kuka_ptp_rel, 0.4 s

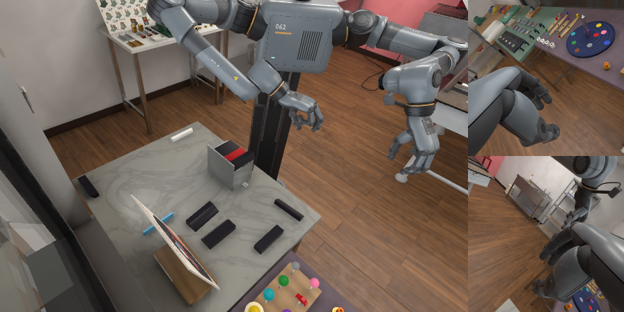R joints 94 73 -111 126 -39 1 128, 424 30 342, 10 34 -94, 34 87 35, 33, tips 17 22 123, 26 72 124, 6 72 124, -13 41 67. L joints 53 76 -51 119 58 -84 84, 585 259 360, -9 -10 -99, -88 -47 12, 35, tips 16 -21 124, 26 -73 124, 6 -72 125, -13 -41 67. Torso joints 855. Base. Camera 1127 -202 854, -72 1 -69, -5 100 6

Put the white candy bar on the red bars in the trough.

R: PTP_REL {A1 -17.34, A2 1.95, A3 17.58, A4 -4.79, A5 1.20, A6 20.91, A7 -14.33}
R: GRIP(33.5)
L: PTP_REL {A1 0.03, A2 -0.08, A3 -0.04, A4 -0.04, A5 -0.04, A6 -0.04, A7 0.01}
